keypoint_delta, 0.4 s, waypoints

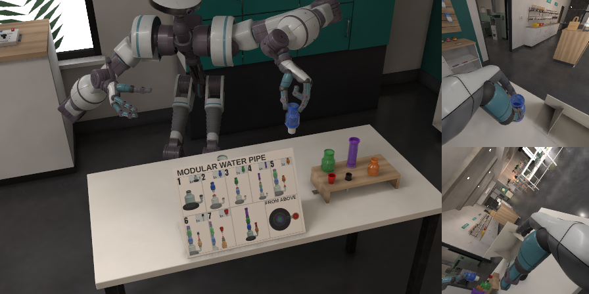R -347 909 1759, 95 11 -28, -29 13 -95, 119, tips 21 -14 152, 30 130 154, 6 130 155. L 232 879 1620, -19 85 -49, -93 1 38, 18, tips 22 -32 153, 23 -85 155, 9 -56 78. Base. Camera 1979, -2 54 84, 100 4 0

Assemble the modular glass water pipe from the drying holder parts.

R500500500499500500499500500t500500500m500500500 L360526482495499505462500510t502488498i502512497m500500500 B500500500
